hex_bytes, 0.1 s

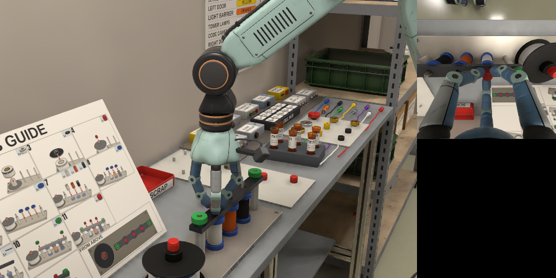R 13 438 826, 0 100 -1, -87 -1 -49, 12, tips 0 -12 146, 13 8 146, -12 7 146. Base. Camera 543, 0 35 94, 100 0 0

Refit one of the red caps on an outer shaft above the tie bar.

800800800800800800FFE80679E83A88985187C77B84485E800800800
